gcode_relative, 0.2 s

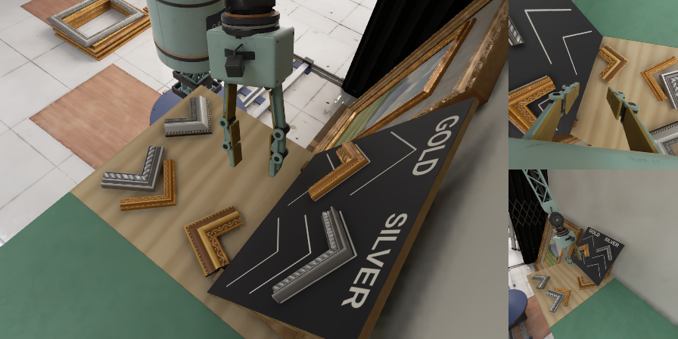R 616 -477 156, 32 -27 -91, -94 -19 -27, 74. Base. Camera 791 -793 687, -25 47 -85, 81 59 8

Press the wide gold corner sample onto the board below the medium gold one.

G91 G1 X-4.4 Y-28.2 Z-14.5 A4.1 B5.9 C-9.4 S73.7
M100 (base) 0.0 0.3 0.0
